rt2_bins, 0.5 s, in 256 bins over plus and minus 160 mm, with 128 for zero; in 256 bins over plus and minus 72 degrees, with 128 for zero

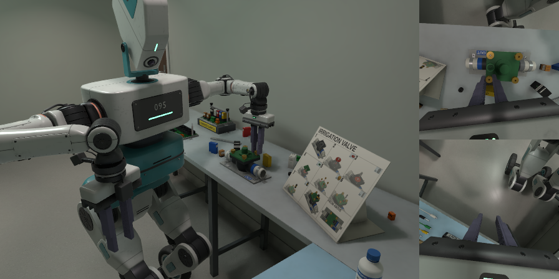R 345 -310 147, 0 0 -100, -17 99 0, 39. L 255 419 102, 0 0 -100, -100 8 0, 19. Base. Camera 881 -604 616, -61 70 -36, 76 65 -2

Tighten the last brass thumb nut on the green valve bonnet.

0 128 128 128 128 128 128 177 128 128 128 128 128 36 188 128 128 128
